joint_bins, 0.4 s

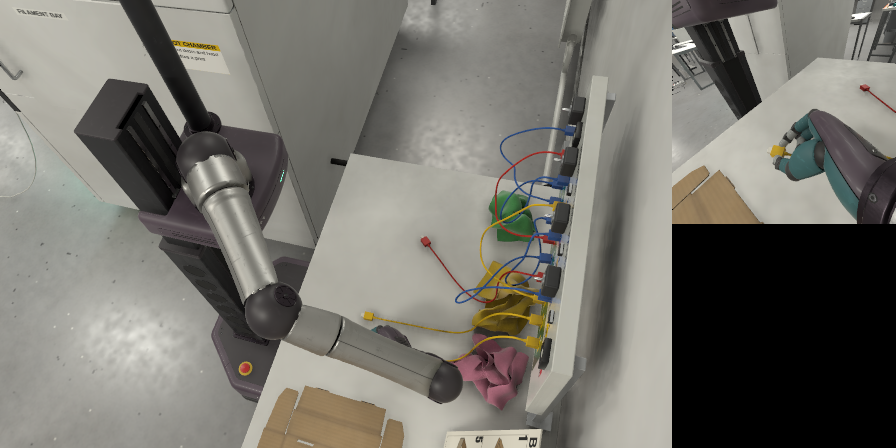R joints 47 94 51 53 -45 107 -97, 407 -199 64, -66 -25 -71, -35 94 -1, 5, tips 15 33 124, 16 62 125, 6 45 63, -10 41 57, -22 41 51. Torso joints 805. Base. Camera 635 -531 1276, -27 45 -85, 94 30 -14

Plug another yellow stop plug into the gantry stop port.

132 126 130 128 135 127 136 0 128 128 128 128 128 128 128 128 128 128 129 127 128 128 128 128 128 128 128
